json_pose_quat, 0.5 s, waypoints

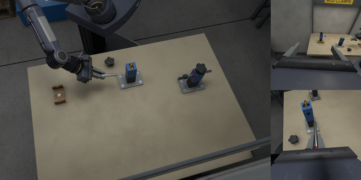R 297 -494 119, 61 42 -67, 56 -83 0, 11. L 338 230 326, 69 -71 -16, -72 -69 -4, 110. Base. Camera 647 -891 1074, -17 39 -90, 87 50 5
{"right": {"position": [0.297, -0.494, 0.119], "rotation": [0.120, -0.874, -0.267, -0.387], "gripper": 0.011}, "left": {"position": [0.338, 0.230, 0.326], "rotation": [0.239, 0.694, -0.312, 0.603], "gripper": 0.110}, "base": [0.000, 0.000, 0.000]}

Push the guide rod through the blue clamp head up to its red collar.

{"right": {"position": [0.320, -0.468, 0.118], "rotation": [0.158, -0.844, -0.352, -0.374], "gripper": 0.000}, "left": {"position": [0.338, 0.229, 0.326]}}
